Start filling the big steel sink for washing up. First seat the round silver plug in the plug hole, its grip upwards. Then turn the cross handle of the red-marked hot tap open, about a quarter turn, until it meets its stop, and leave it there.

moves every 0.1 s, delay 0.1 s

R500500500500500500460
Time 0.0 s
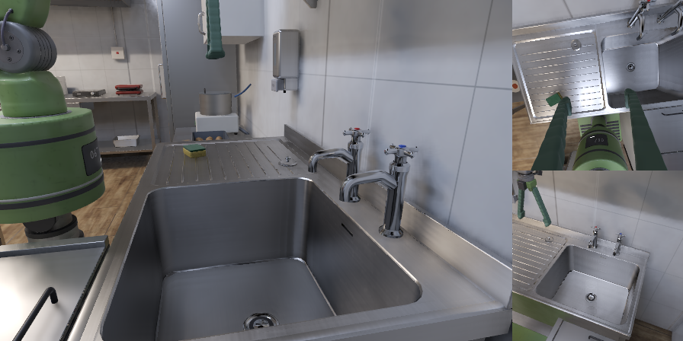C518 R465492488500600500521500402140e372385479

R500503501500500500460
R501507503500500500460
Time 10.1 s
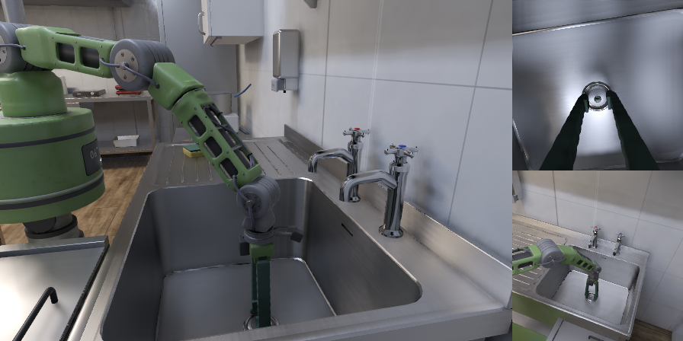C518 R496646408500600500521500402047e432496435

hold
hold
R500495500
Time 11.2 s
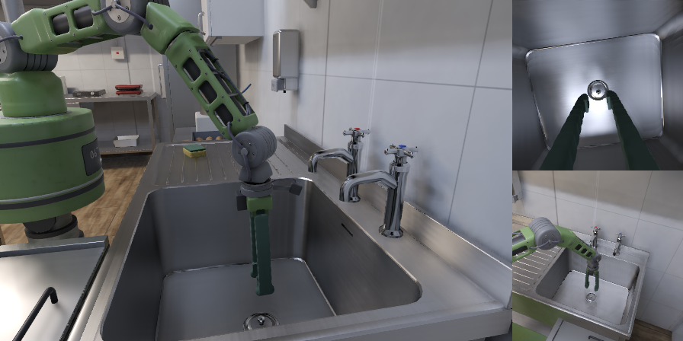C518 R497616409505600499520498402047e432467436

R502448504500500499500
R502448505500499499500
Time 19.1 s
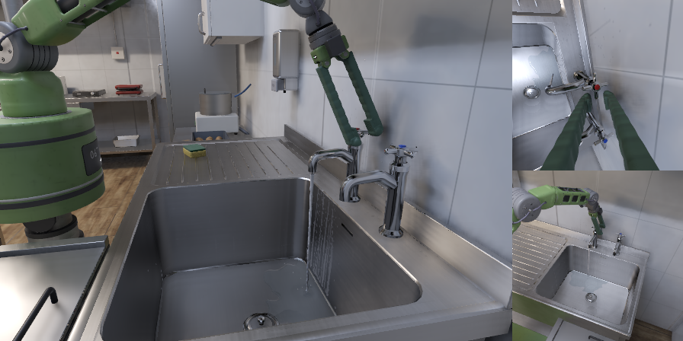C518 R558537434543590493589459518032e430441458

R490479501
R484470502500500500540
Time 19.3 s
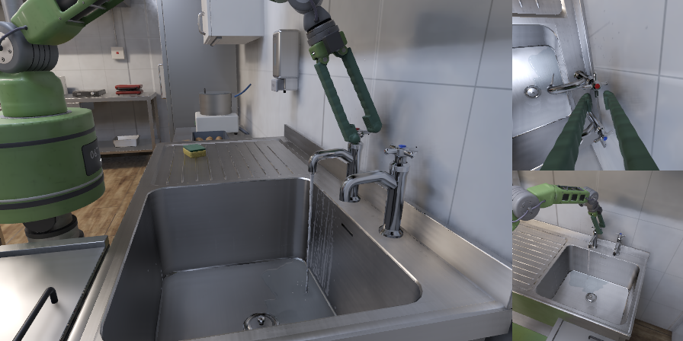C518 R556532434543590493589458518032e428435458

R475464502500500500540
R468463501500500501540
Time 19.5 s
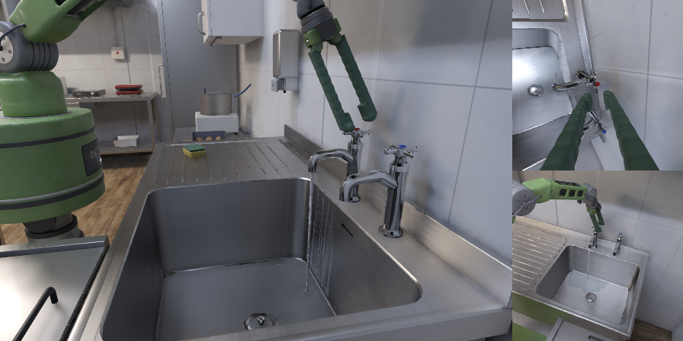C518 R551524434544590493589458518033e423426459

R468467500500500501540
R472474499500500501540
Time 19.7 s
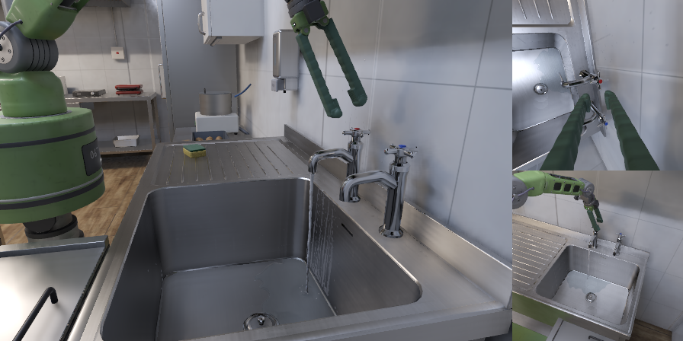C518 R543517434544589493589458518047e416417459

R480483499500500501540
R488490499501500502540
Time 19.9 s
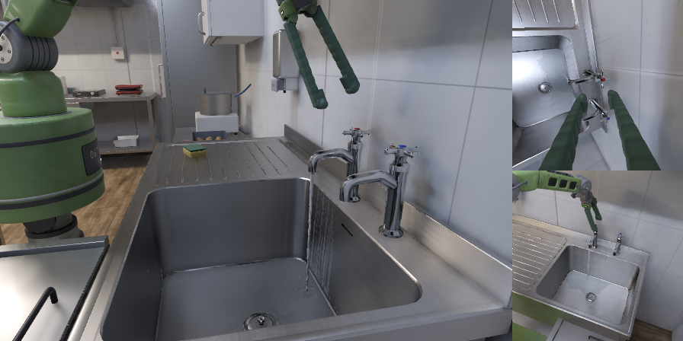C518 R539513434544589493589458518060e413414460

R495496499501500502536
R499499499500500501500
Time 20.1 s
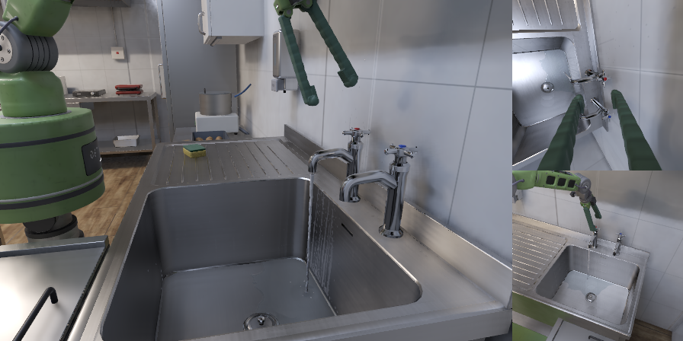C518 R537511434543590494589458518078e411412460

hold
R500500501
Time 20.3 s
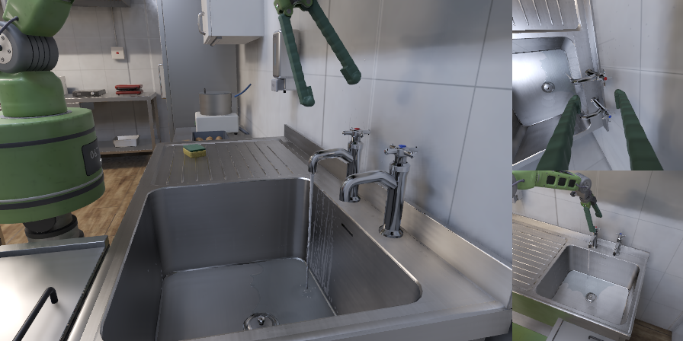C518 R537511434543590494589459518096e411412460

hold
hold
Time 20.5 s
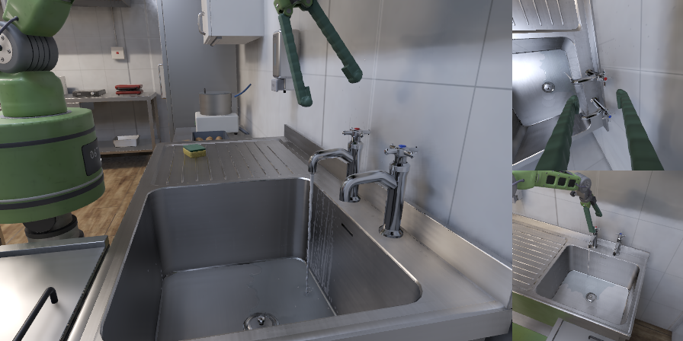C518 R537511434543590493589459518100e411412460

hold
hold
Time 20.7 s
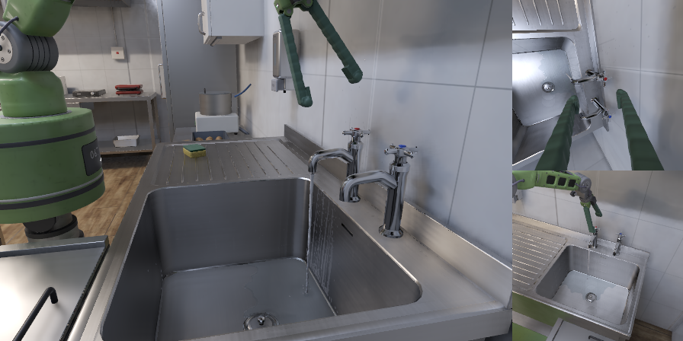C518 R537511434543590493589459518100e411412460

hold
hold
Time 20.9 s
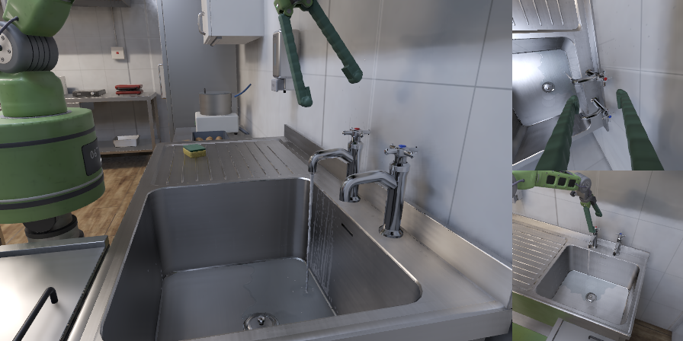C518 R537511434543590493589459518100e411412460

hold
hold
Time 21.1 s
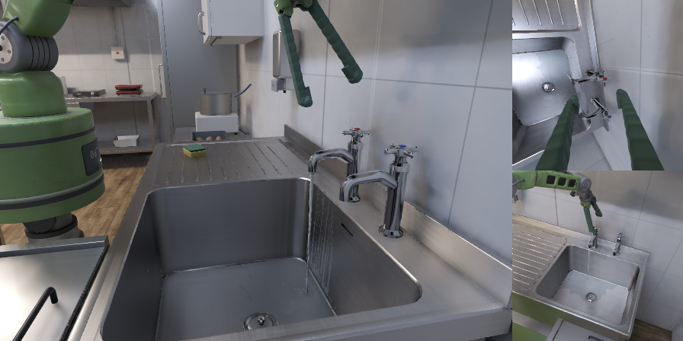C518 R537511434543590493589459518100e411412460

hold
hold
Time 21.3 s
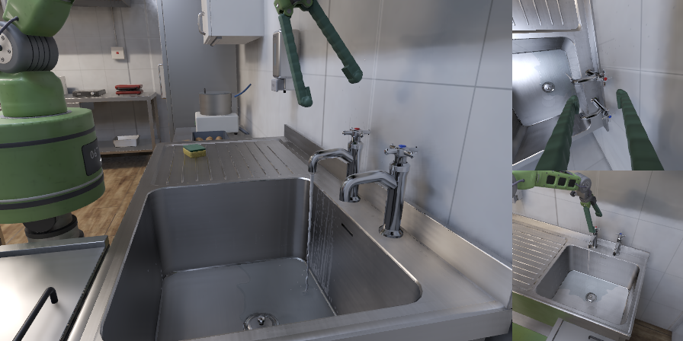C518 R537511434543590493589459518100e411412460

hold
hold
